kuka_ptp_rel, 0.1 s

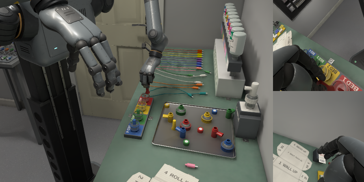R joints 60 98 -34 132 85 -77 56, 516 -254 506, 0 0 -100, 100 0 0, 96, tips 17 -13 122, 29 106 124, 6 107 125, -18 107 121. L joints -5 113 -41 137 133 -24 -93, 252 298 122, 1 0 -100, -10 100 0, 5, tips 17 -34 123, 24 -56 125, 6 -55 125, -13 -42 56. Torso joints 828. Base. Camera 851 -530 729, -53 66 -53, 79 61 -4

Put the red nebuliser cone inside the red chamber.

R: PTP_REL {A1 -0.10, A2 0.16, A3 0.02, A4 -0.01, A5 0.08, A6 0.16, A7 -0.09}
L: PTP_REL {A1 -0.10, A2 0.01, A3 -0.21, A4 0.06, A5 -0.04, A6 0.21, A7 -0.22}
L: GRIP(0.0)
